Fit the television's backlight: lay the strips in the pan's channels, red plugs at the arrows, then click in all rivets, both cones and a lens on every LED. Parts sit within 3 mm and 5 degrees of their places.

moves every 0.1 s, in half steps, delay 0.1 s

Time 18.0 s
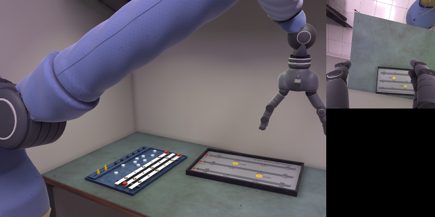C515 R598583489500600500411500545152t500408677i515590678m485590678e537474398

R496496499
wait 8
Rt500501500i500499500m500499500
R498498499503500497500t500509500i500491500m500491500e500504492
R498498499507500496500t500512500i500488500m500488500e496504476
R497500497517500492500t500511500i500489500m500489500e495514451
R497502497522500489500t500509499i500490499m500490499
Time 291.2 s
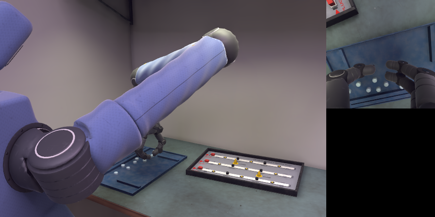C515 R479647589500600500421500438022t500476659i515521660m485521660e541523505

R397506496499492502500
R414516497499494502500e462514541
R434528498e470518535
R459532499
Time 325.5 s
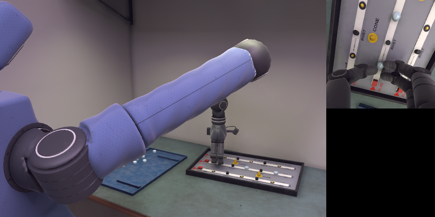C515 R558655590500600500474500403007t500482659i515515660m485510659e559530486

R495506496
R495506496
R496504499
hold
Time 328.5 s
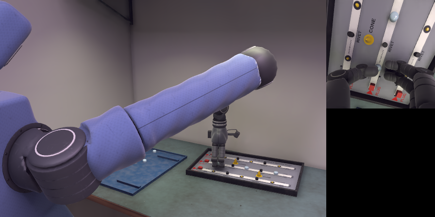C515 R558658588501600502474502404013t500484653i515519660m485519660e563535483

R498490493t500486512
R497470495t500486511
R487458501498498501500
R465456507t500499499
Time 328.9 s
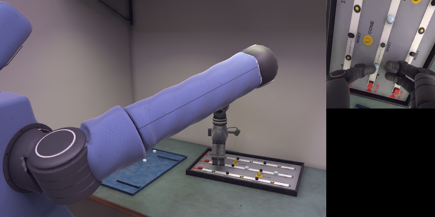C515 R559654587500600501474501404026t500473664i515522660m485521660e563534481

R439464510500494500500t500506494
R417476514500488500500t500508493
R406486518498484499500e470486540
R399492522498480499500e467488545
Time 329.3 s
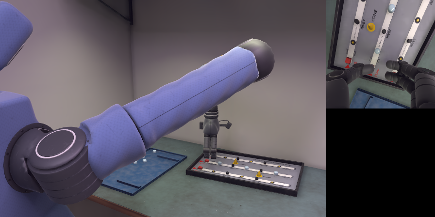C515 R547647589500600500479500402025t500474661i515522660m485522660e560530484

R397494521500476500500t500501499e469494543
R399498520500476500500e470498541
R400498518500476500500e465496544
R399498520500476500500e462496546
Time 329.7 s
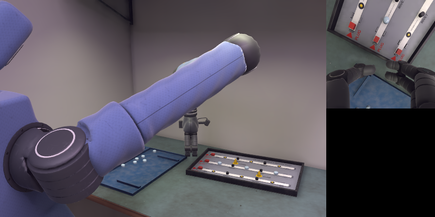C515 R525647594501600500496500400022t500477659i515522660m485522660e553526493

R397496521499476502500e460498547
R399498520499476502500e460500547
R399498520500476500500e456500548
R399498520500476500500e454498547
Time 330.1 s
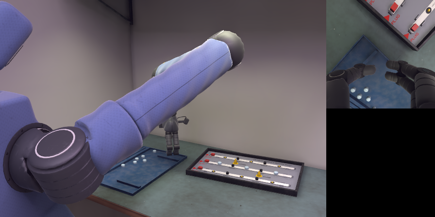C515 R503647599500600500514500401022t500477659i515522660m485522660e543524504

R399502520500478500500e451502549
R402508518502482501500e454508547
R417518516501488502500e462516541
R440526513499494502500
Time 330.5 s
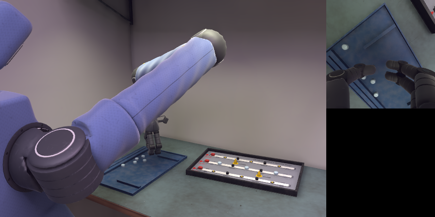C515 R481648604501600500530500405022t500477659i515522660m485522660e532524514

R465530507
R485526502
R496518499
hold
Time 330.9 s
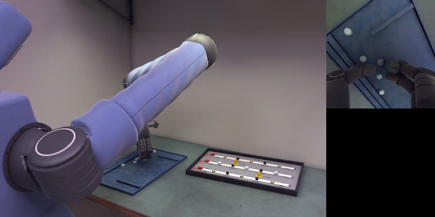C515 R472654606500600499533499406022t500477659i515522660m485522660e528527520

hold
hold
hold
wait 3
R496504499
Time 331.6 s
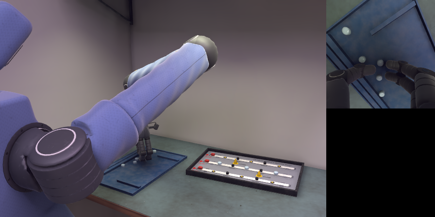C515 R472655606500600500533500406022t500477659i515522660m485522660e528528520

R498512501
R498516501
R498514501
R498508499
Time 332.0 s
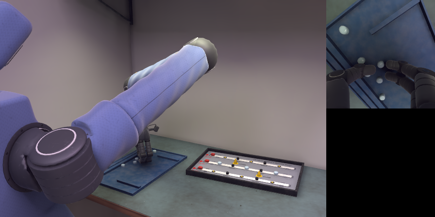C515 R472659606500600500533500406022t500477659i515522660m485522660e528530521

hold
hold
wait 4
Rt500505500i500494500m500495500
hold
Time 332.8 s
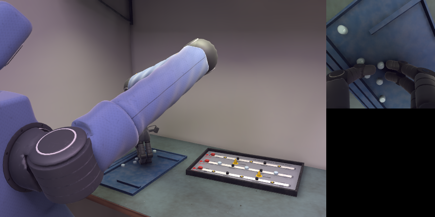C515 R472659606500600500533500405022t500477659i515522660m485522660e528531521

Rm500495500
Rt500503500i500494500m500495500
Rt500503500i500494500m500495500
Rt500503500m500495500
